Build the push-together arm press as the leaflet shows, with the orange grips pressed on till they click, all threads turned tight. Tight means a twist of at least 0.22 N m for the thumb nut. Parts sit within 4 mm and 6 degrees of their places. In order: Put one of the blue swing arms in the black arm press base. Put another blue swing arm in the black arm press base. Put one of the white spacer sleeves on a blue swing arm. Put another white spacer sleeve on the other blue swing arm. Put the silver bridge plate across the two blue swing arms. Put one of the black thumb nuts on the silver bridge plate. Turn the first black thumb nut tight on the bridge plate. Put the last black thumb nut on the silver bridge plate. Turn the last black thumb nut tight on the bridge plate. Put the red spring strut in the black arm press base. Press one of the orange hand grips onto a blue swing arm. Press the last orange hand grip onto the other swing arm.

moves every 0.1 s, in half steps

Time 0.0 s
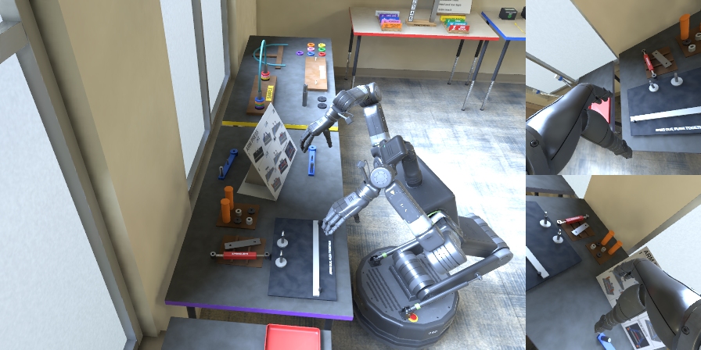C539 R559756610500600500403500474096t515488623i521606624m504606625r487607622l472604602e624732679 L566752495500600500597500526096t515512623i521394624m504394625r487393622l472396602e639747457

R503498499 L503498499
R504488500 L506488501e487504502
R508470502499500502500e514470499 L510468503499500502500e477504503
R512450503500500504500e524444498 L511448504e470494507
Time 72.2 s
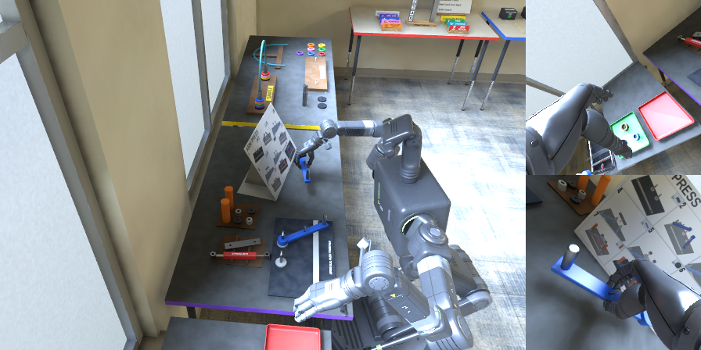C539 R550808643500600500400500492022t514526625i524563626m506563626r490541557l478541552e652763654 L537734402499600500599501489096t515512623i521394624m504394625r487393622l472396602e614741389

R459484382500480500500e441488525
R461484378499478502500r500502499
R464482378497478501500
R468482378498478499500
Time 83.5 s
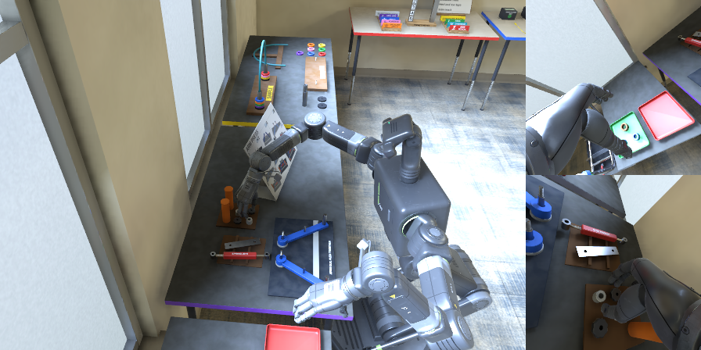C539 R486809569500600500442500418041t515518624i523574625m506575626r490540566l478539560e559745636 L537735401500600500599500489096t515512623i521394624m504394625r487393622l472396602e615741389

R499514497500498500500
R499530495
R500546496
R501550498
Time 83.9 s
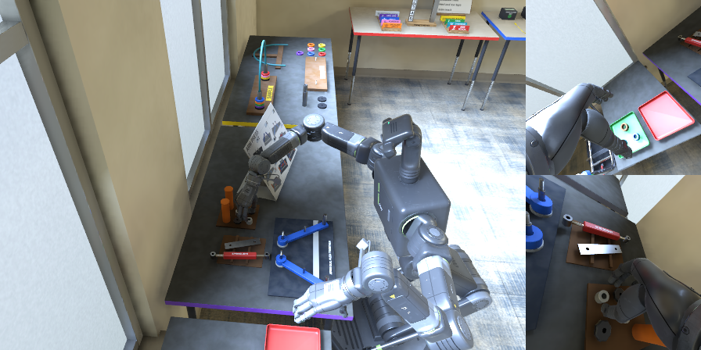C539 R486814568500600500443500418041t515518624i523574625m506575626r490540566l478539560e558748635 L536735401500600500599500489096t515512623i521394624m504394625r487393622l472396602e615741389

R500546500
R500532500
R502516501
hold
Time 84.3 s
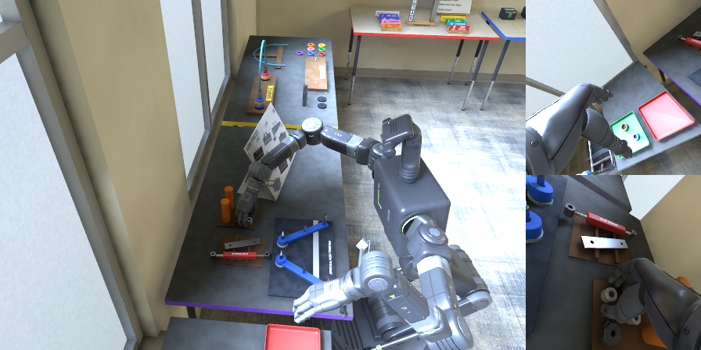C539 R486821568500600500443500418041t515518624i523574625m506575626r490540566l478539560e557751634 L536735401500600500599500489096t515512623i521394624m504394625r487393622l472396602e615741389

hold
hold
Rt500503500i501498500m500497500
Rt500505500i501496500m500494500
Rt500505500i500495500
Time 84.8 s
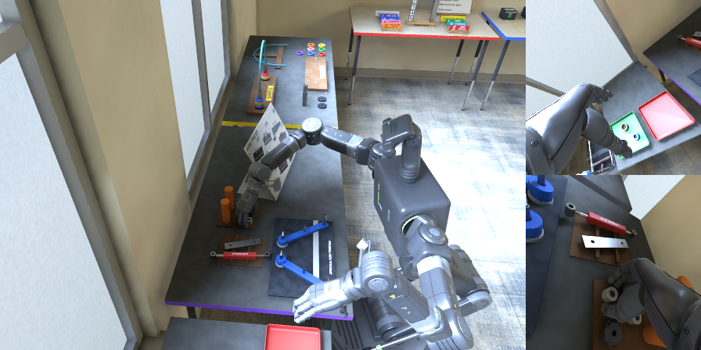C539 R486821568500600500443500418037t515521624i524573625m506572626r490540566l478539560e557751634 L536735401500600500599500489096t515512623i521394624m504394625r487393622l472396602e615741389

Rt500505500i500495500m500494500
Rt500504500i500495500m500494500
Rt500504500i500495500m500494500
Rt500505500i500495500m500494500
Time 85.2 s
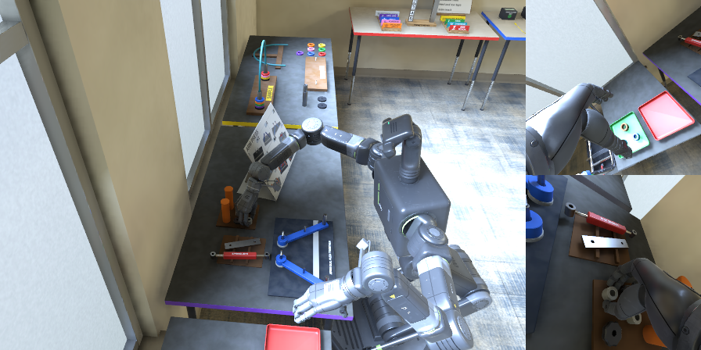C539 R486821568500600500443500418026t515525625i524567625m506565626r490540566l478539559e557751634 L536735401500600500599500489096t515512623i521394624m504394625r487393622l472396602e615741389

Rt500505500i500495500m500494500
Rt499500500i500495500m500499499
Rt500502499i500499500m500498499
Rt501510498i499498499m500495498r500500499l500500499
